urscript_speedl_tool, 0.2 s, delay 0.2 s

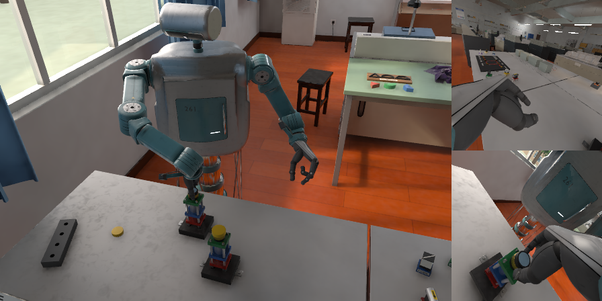R -141 795 960, 1 100 0, 2 0 100, 24, tips 15 19 124, 15 73 125, 6 44 74. L 218 751 953, -44 62 -65, -83 0 56, 11, tips 15 -28 124, 15 -66 125, 6 -44 74. Base. Camera 1770, -2 55 84, 100 4 0

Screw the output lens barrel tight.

speedl(in_tool([0.000, -0.002, 0.001, -0.01, 0.01, -0.01]), a=5) # right
rq_move(212) # right
set_thumb([0.000, 0.013, 0.000]) # right
set_index([0.000, 0.013, 0.000]) # right
set_middle([0.000, 0.000, 0.000]) # right
speedl(in_tool([0.000, 0.000, 0.000, 0.00, 0.00, 0.00]), a=5) # left
rq_move(223) # left
set_thumb([0.000, 0.000, 0.000]) # left
set_index([0.000, 0.000, 0.000]) # left
set_middle([0.000, 0.000, 0.000]) # left
set_base([0.000, 0.000, 0.00])
